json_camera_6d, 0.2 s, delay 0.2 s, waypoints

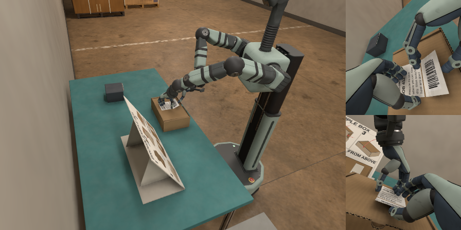R 16 -91 1314, -46 89 2, -82 -42 -40, 33, tips 13 17 104, 17 62 105, 4 62 105, -11 62 102. L -32 -59 1289, 5 76 64, 78 37 -50, 50, tips 12 -8 105, 18 -71 105, 3 -71 105, -10 -71 102. Base. Camera 854, 5 -78 -63
{"right": {"position": [0.016, -0.091, 1.314], "rotation": [0.342, 0.202, -0.918, -0.817, -0.419, -0.397], "gripper": 0.033, "thumb": [0.013, 0.017, 0.104], "index": [0.017, 0.062, 0.105], "middle": [0.004, 0.062, 0.105], "ring": [-0.011, 0.062, 0.102]}, "left": {"position": [-0.032, -0.059, 1.289], "rotation": [0.622, -0.525, 0.581, 0.782, 0.373, -0.500], "gripper": 0.050, "thumb": [0.012, -0.008, 0.105], "index": [0.018, -0.071, 0.105], "middle": [0.003, -0.071, 0.105], "ring": [-0.010, -0.071, 0.102]}, "base": [0.000, 0.000, 0.000]}

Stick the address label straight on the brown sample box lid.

{"right": {"position": [0.032, -0.096, 1.319], "rotation": [0.342, 0.202, -0.918, -0.817, -0.418, -0.396], "gripper": 0.032, "thumb": [0.013, 0.016, 0.104], "index": [0.017, 0.061, 0.105], "middle": [0.003, 0.061, 0.105], "ring": [-0.010, 0.063, 0.102]}, "left": {"position": [-0.031, -0.055, 1.292], "rotation": [0.627, -0.529, 0.572, 0.777, 0.366, -0.512], "gripper": 0.054, "thumb": [0.013, -0.008, 0.105], "index": [0.018, -0.071, 0.105], "middle": [0.003, -0.078, 0.106], "ring": [-0.010, -0.071, 0.102]}, "base": [0.000, 0.000, -0.001]}
